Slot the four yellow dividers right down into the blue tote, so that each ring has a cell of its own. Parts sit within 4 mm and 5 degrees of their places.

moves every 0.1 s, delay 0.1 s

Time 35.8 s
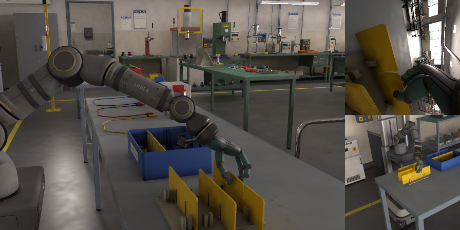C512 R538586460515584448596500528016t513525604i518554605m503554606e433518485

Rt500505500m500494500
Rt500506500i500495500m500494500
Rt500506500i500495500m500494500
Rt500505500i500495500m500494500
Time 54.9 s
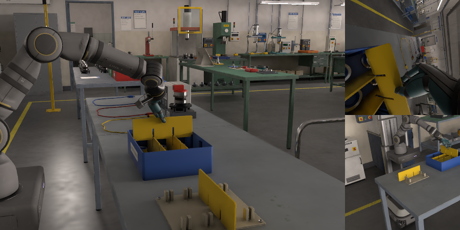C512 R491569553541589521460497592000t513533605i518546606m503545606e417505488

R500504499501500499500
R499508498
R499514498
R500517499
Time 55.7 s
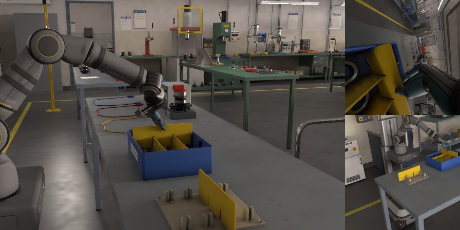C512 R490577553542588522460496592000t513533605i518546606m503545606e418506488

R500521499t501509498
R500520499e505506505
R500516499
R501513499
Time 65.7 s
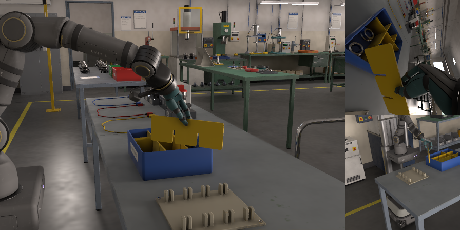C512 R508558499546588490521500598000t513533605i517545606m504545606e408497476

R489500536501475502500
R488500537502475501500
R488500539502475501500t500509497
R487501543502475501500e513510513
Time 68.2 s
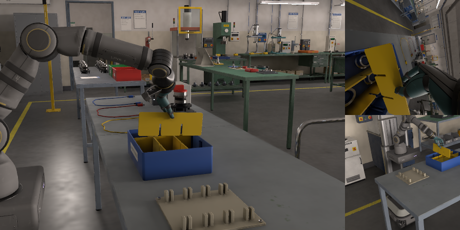C512 R498561532540590519463497593000t513533605i517545606m504545606e416503484

R499512499500501501500
R501512499
R501511499
R502508500
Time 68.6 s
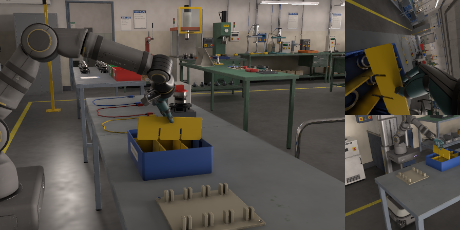C512 R497565532539590519464496593000t513533605i517545606m504545606e417504484

R503504500
R502503500501500498500
R499504499501500496500
R497505499502500494500
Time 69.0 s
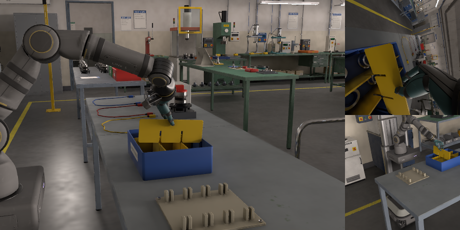C512 R498566532540590519464496593000t513533605i517545606m504545606e418504484

R496506498502500494500
R496506498502500495500t499508497
R497505498501500496500
R497503499
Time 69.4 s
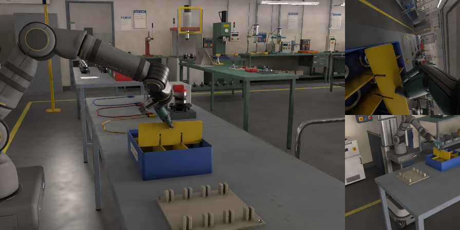C512 R497568531545587521464497593000t512533605i517545606m504545606e416503483

hold
hold
hold
R500504499501501499500
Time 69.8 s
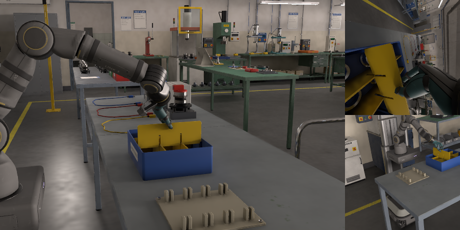C512 R496569531546586521464497593000t512533604i517545606m504545606e415502483

R500509499
R500515499501501498500
R501518499
R500519500
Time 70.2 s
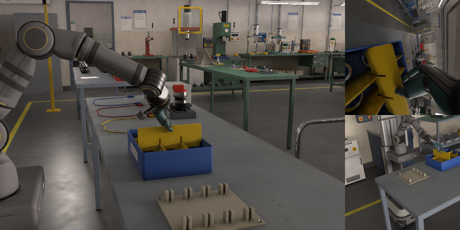C512 R496572531548585521464497593000t512533604i517545606m504545606e415502483

R500519499500500500500
R500519499
R501520499
R500521499
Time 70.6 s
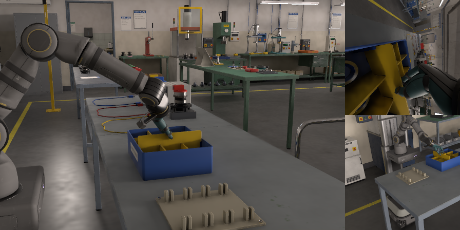C512 R497578531548585521464497593000t512533604i517545606m504545606e417503483

R500520500
R500517500
R500513500
hold
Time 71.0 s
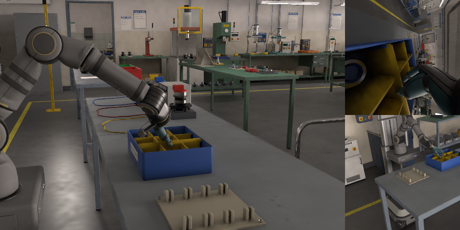C512 R497585531548585521464497593000t512533604i517545606m504545606e419505484

R500503499
R500501499
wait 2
Rt500504499i500497499m500498499
R500497499t501500500i501500500m500500501
R501489499t500499500i500501500m500501500
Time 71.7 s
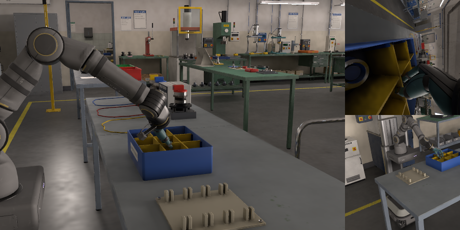C512 R497586531548585521464497593000t512532605i517545606m504545606e420506484

R500477499t500499500i500502500m500502500
R499459499t499498500i499502500m500503500e484489497
R495445497t500497500i500503500m500503500e477484494
R486437492t500492500i500508500m500509500
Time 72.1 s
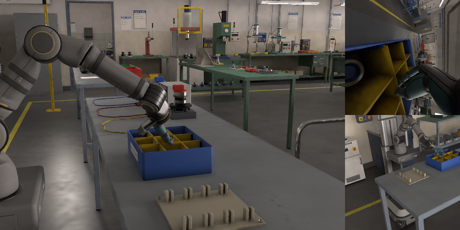C512 R497580531548585521464497593004t512530605i517547606m504547606e418504483

R477436486t500487500i500513500m500513500
R469440481t500484499i500517499m500512499
R465447479t500487500i500514500m500513500
R469458481m500509500
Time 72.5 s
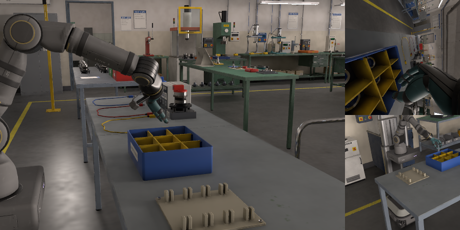C512 R491561528548585521464497593028t512519605i517560606m504559606e407497478

R476469485
R486482491t501499500
hold
hold
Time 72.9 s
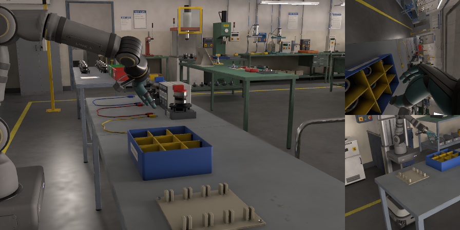C512 R482549523548585521465497593044t512511605i517568606m504568606e396493471

hold
hold
hold
hold
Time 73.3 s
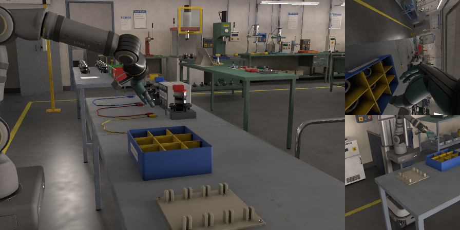C512 R481548523548585521464497593044t513511605i517568606m504568606e396493471

hold
hold
hold
hold
